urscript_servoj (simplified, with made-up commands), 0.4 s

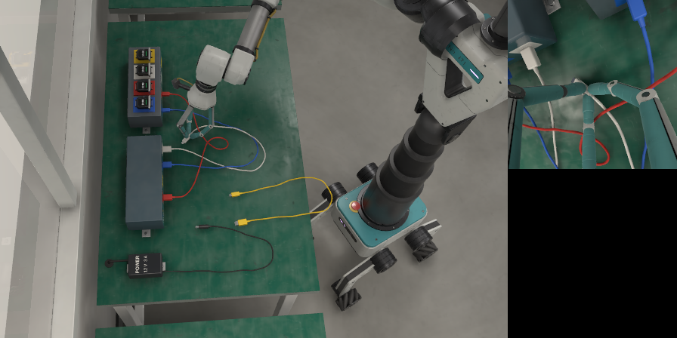R joints 48 69 -72 106 59 -57 -149, 571 -405 19, 30 6 -95, -93 -19 -31, 6, tips 0 -16 196, 5 -3 199, -7 -2 199. Torso joints 421. Base. Camera 941 398 1544, -28 -35 -89, -85 52 6
servoj([0.8323, 1.1974, -1.2552, 1.8446, 1.0323, -0.9992, -2.6044])
rq_move(246)
set_thumb([0.000, -0.016, 0.196])
set_index([0.005, -0.003, 0.199])
set_middle([-0.007, -0.002, 0.199])
set_torso([0.421])
set_base([0.000, 0.000, 0.0000])

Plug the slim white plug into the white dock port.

servoj([0.8379, 1.2329, -1.2404, 1.8915, 1.0244, -1.0130, -2.5594])
rq_move(230)
set_thumb([0.000, -0.012, 0.195])
set_index([-0.016, -0.009, 0.191])
set_middle([0.013, -0.008, 0.191])
